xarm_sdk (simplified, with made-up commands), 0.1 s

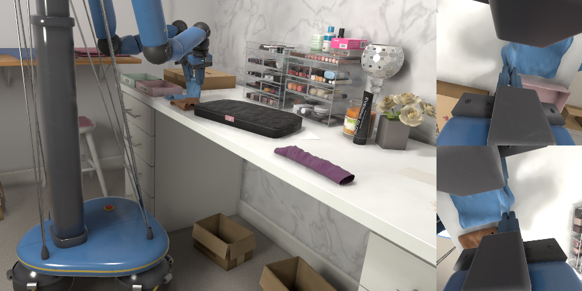R 482 73 833, 16 24 -96, 99 -1 16, 4. L 478 155 832, 14 -25 -96, -99 1 -15, 7. Base. Camera -372 -1405 1126, 52 79 -32, 84 -53 6
right.set_servo_cartesian([482.4, 73.2, 833.3, 170.6, -13.7, 91.4])
right.set_gripper_position(37)
left.set_servo_cartesian([477.9, 154.6, 831.6, -171.0, -14.0, -92.9])
left.set_gripper_position(67)
base.move(0.0, 0.0, 0.0)

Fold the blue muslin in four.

right.set_servo_cartesian([472.4, 73.2, 834.0, 169.6, -13.7, 91.6])
right.set_gripper_position(46)
left.set_servo_cartesian([469.9, 154.7, 832.2, -170.0, -13.9, -93.1])
left.set_gripper_position(63)
base.move(0.0, 0.1, 0.0)
